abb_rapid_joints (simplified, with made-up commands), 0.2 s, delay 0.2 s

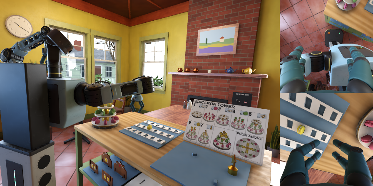R joints 105 50 -106 87 -82 82 122, 547 -270 148, 8 2 -100, -6 100 2, 31, tips 19 -24 131, 19 24 131, -19 23 131, -19 -23 131. L joints 170 53 -98 115 -18 115 -13, 179 182 453, 0 0 -100, 0 -100 0, 112, tips 19 66 131, 19 -66 131, -19 -66 131, -19 66 131. Torso joints 626. Base. Camera -514 -678 451, 93 34 -14, 35 -94 3
T_ROB_R: MoveAbsJ [105.5,49.8,-105.6,86.8,-81.7,82.2,122.3], v10, fine, tool0;
T_ROB_R: g_MoveTo 31.0;
T_ROB_R: Set_thumb [18.5,-23.7,130.8];
T_ROB_R: Set_index [18.6,23.5,131.2];
T_ROB_R: Set_middle [-18.6,23.3,131.0];
T_ROB_R: Set_ring [-18.6,-23.2,130.9];
T_ROB_L: MoveAbsJ [169.6,52.6,-98.0,114.9,-18.5,115.1,-13.2], v10, fine, tool0;
T_ROB_L: g_MoveTo 111.7;
T_ROB_L: Set_thumb [18.6,66.1,131.0];
T_ROB_L: Set_index [18.6,-66.1,131.0];
T_ROB_L: Set_middle [-18.6,-66.1,131.0];
T_ROB_L: Set_ring [-18.6,66.1,131.0];
Set_torso [626.0];
Set_base [0.0,0.0,0.0];

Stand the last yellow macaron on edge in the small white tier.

T_ROB_R: MoveAbsJ [99.3,54.2,-109.0,73.6,-81.9,80.3,127.4], v300, fine, tool0;
T_ROB_R: g_MoveTo 31.1;
T_ROB_R: Set_thumb [18.5,-23.4,130.8];
T_ROB_R: Set_index [18.6,23.3,131.1];
T_ROB_R: Set_middle [-18.6,23.0,131.2];
T_ROB_R: Set_ring [-18.6,-23.2,130.8];
T_ROB_L: MoveAbsJ [169.6,52.6,-98.0,115.0,-18.5,115.1,-13.2], v10, fine, tool0;
Set_base [-0.1,0.0,0.0];
